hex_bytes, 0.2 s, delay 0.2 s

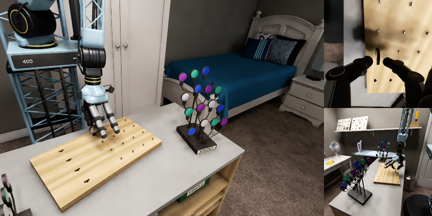R -251 484 648, -4 99 -16, 75 -8 -66, 22, tips 0 -24 176, 30 123 158, 0 21 178, -30 125 157. Base. Camera 573, 5 51 86, 100 -9 0

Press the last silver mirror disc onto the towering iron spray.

7FF7FF809801807800DAF800800800800800800800800800800800800800800800
